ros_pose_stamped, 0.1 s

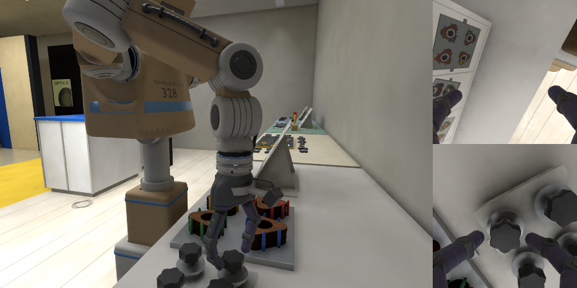R 400 -431 94, 0 0 -100, -52 -86 0, 48, tips 0 -32 146, 0 32 147. L 277 184 136, 0 0 -100, -92 -40 0, 102, tips 0 60 146, 0 -59 147. Base. Camera 484 -810 352, -28 94 -17, 96 29 0
right_pose: {position: {x: 0.4003, y: -0.4310, z: 0.0942}, orientation: {x: 0.963, y: -0.269, z: -0.002, w: 0.001}}
right_gripper: {position: 0.0479}
right_thumb: {thumb_x: 0.0000, thumb_y: -0.0324, thumb_z: 0.1456}
right_index: {index_x: 0.0000, index_y: 0.0321, index_z: 0.1466}
left_pose: {position: {x: 0.2773, y: 0.1835, z: 0.1360}, orientation: {x: 0.836, y: -0.549, z: 0.001, w: 0.001}}
left_gripper: {position: 0.1020}
left_thumb: {thumb_x: 0.0000, thumb_y: 0.0595, thumb_z: 0.1461}
left_index: {index_x: 0.0000, index_y: -0.0591, index_z: 0.1467}
base: {forward: 0.0000, left: 0.0000, turn_left: 0.000}

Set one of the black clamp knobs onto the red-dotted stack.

right_pose: {position: {x: 0.3999, y: -0.4316, z: 0.0869}, orientation: {x: 0.963, y: -0.269, z: -0.001, w: 0.001}}
right_gripper: {position: 0.0262}
right_thumb: {thumb_x: 0.0000, thumb_y: -0.0211, thumb_z: 0.1456}
right_index: {index_x: 0.0000, index_y: 0.0198, index_z: 0.1466}
left_pose: {position: {x: 0.2768, y: 0.1837, z: 0.1360}, orientation: {x: 0.836, y: -0.549, z: 0.001, w: 0.001}}
left_thumb: {thumb_x: 0.0000, thumb_y: 0.0600, thumb_z: 0.1461}
left_index: {index_x: 0.0000, index_y: -0.0600, index_z: 0.1466}
